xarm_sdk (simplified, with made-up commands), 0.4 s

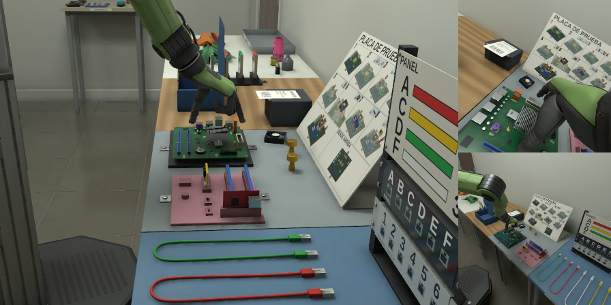R 364 -393 877, 3 11 -99, 94 -33 0, 72, tips 15 -12 123, 15 106 124, 6 44 74, -10 41 66. Base. Camera -95 -1434 1273, 39 83 -39, 91 -42 2
arm.set_servo_cartesian([364.4, -393.2, 877.4, -179.8, -6.6, 70.6])
arm.set_gripper_position(637)
arm.move_thumb(14.5, -12.1, 122.9)
arm.move_index(15.2, 105.9, 123.6)
arm.move_middle(6.1, 43.8, 74.1)
arm.move_ring(-9.8, 40.6, 65.9)
base.move(0.0, 0.0, 0.0)

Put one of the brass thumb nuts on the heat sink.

arm.set_servo_cartesian([387.9, -416.1, 882.3, -180.1, -5.8, 73.1])
arm.set_gripper_position(419)
arm.move_thumb(15.1, 5.2, 124.6)
arm.move_index(15.2, 88.3, 125.4)
arm.move_middle(5.9, 43.1, 74.8)
arm.move_ring(-9.8, 40.6, 66.0)
